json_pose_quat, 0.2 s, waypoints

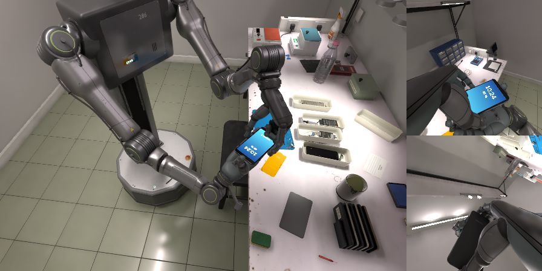R 753 -35 1106, 15 12 98, 9 99 -13, 114, tips 18 -25 140, 25 138 141, 5 137 142, -15 137 138, -33 128 119. L 750 -27 1110, -7 -43 -90, -100 8 4, 48, tips 18 -10 148, 18 -100 149, 8 -52 87, -12 -48 78, -25 -47 70. Camera 912 -456 1658, -44 47 -77, 74 67 -1
{"right": {"position": [0.753, -0.035, 1.106], "rotation": [0.994, -0.063, 0.072, -0.049], "gripper": 0.114, "thumb": [0.018, -0.025, 0.140], "index": [0.025, 0.138, 0.141], "middle": [0.005, 0.137, 0.142], "ring": [-0.015, 0.137, 0.138], "little": [-0.033, 0.128, 0.119]}, "left": {"position": [0.750, -0.027, 1.110], "rotation": [0.179, 0.663, -0.714, 0.137], "gripper": 0.048, "thumb": [0.018, -0.010, 0.148], "index": [0.018, -0.100, 0.149], "middle": [0.008, -0.052, 0.087], "ring": [-0.012, -0.048, 0.078], "little": [-0.025, -0.047, 0.070]}}

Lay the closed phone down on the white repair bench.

{"right": {"position": [0.753, -0.034, 1.106], "thumb": [0.019, 0.013, 0.148], "index": [0.024, 0.113, 0.148], "middle": [0.005, 0.125, 0.144], "ring": [-0.015, 0.134, 0.139], "little": [-0.034, 0.129, 0.119]}, "left": {"position": [0.749, -0.027, 1.109], "rotation": [0.183, 0.662, -0.713, 0.140], "gripper": 0.030, "thumb": [0.019, -0.026, 0.147], "index": [0.019, -0.084, 0.148], "middle": [0.007, -0.052, 0.084], "ring": [-0.012, -0.048, 0.075], "little": [-0.025, -0.047, 0.068]}}
